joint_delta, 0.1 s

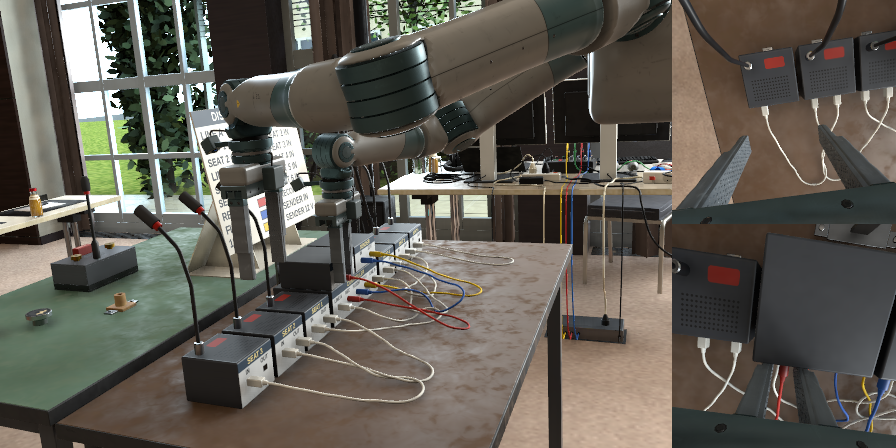R joints 58 0 -74 69 54 -91 65, 613 85 107, 0 0 -100, -1 -100 0, 26. L joints 64 57 -70 95 76 -89 35, 604 414 227, -1 0 -100, -1 -100 0, 90. Torso joints 887. Base. Camera 46 1337 516, 41 -89 -21, -91 -40 -8

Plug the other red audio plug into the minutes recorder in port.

R507509507532507476515500 B500500500
